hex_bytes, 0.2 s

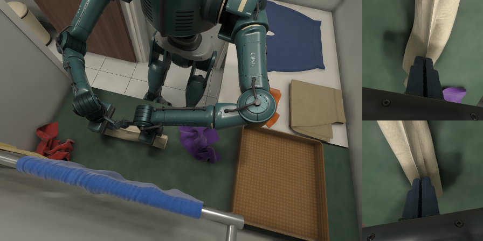R -266 676 226, 0 100 -1, -26 -1 -96, 2. L -84 669 186, 1 100 0, 26 0 97, 2. Base. Camera 1530, 4 93 36, 100 -5 0

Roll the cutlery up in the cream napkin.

80C759840800800800FFF8038A3842800800800F3A800800800
